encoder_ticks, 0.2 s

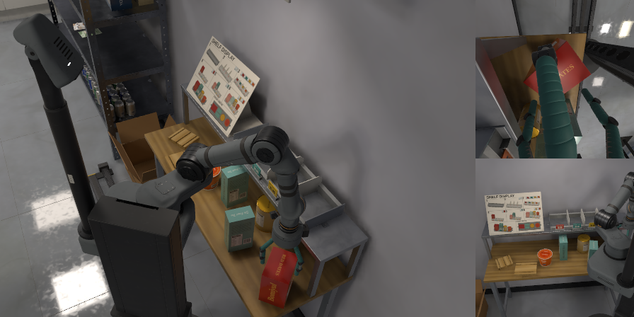R joints 33 66 48 118 -3 16 -7, 140 -411 189, 0 0 -100, -99 13 0, 128. Torso joints 940. Base. Camera -771 -414 1512, 72 14 -68, 23 -97 4
2423,2801,2598,3385,2010,2231,1973,128,940,0,0,2048

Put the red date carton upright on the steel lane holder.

2424,2801,2637,3370,2014,2211,1983,128,940,0,0,2048
